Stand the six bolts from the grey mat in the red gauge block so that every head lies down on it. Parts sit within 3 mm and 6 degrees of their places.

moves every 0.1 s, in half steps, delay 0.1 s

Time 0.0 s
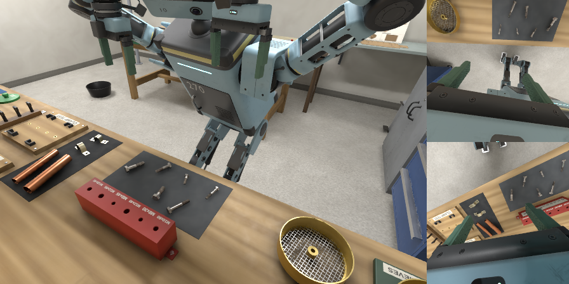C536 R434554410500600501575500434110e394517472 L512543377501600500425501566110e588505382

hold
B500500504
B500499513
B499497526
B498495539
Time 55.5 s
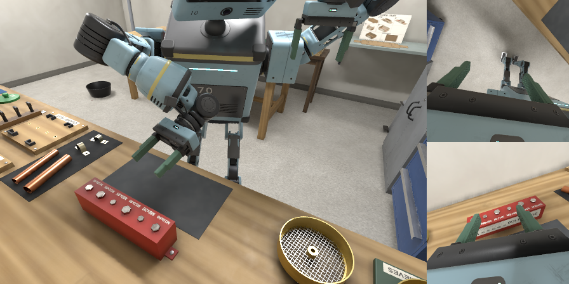C536 R460591348439534429424498565075e429533401 L568543405501600501400501509110e626505453

hold
hold
hold
hold
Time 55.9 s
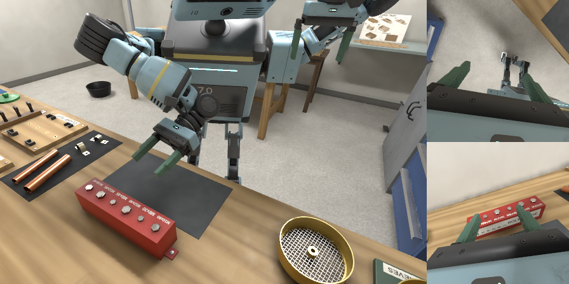C536 R460591348439534429424498565075e429533401 L568543405501600501400501509110e626505453

hold
hold
hold
hold
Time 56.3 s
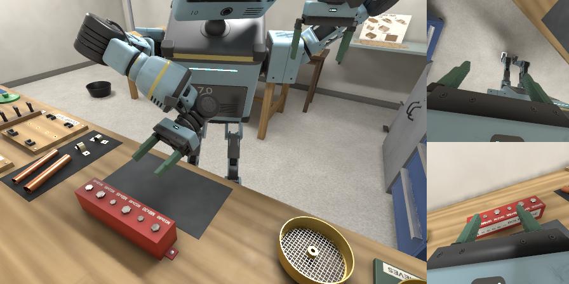C536 R460591348439534429424498565075e429533401 L568543405501600501400501509110e626505453

done
